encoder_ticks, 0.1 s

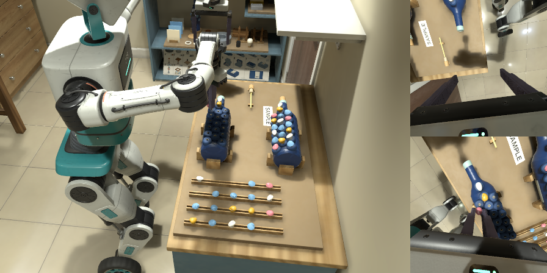R joints 100 4 -95 87 -80 86 37, 414 55 167, 1 0 -100, 72 -69 0, 19. L joints 129 66 -116 99 106 -98 114, 431 383 253, 0 0 -100, -99 12 0, 128. Torso joints 340. Base. Camera 385 -976 988, 1 72 -69, 100 -1 0
3191,2089,971,3041,1142,3032,2468,19,3517,2800,726,3177,3258,937,3341,128,340,0,0,2048

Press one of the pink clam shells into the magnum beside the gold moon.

3188,2084,970,3031,1140,3031,2462,0,3516,2800,726,3177,3258,938,3341,128,340,0,0,2048
